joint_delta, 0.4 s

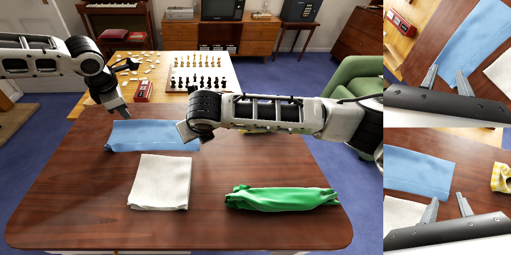R joints 73 21 -88 105 43 -86 58, 475 -18 887, 50 3 -86, 40 -90 20, 42. L joints 104 43 -115 97 82 -60 -8, 540 210 928, 34 -3 -94, -85 -44 -30, 42. Torso joints 401. Base. Head 0 46. Camera 121 0 1275, 70 0 -72, 0 -100 0

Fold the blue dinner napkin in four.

R469498527487486499587500 L486422507430525482139500 B500500500
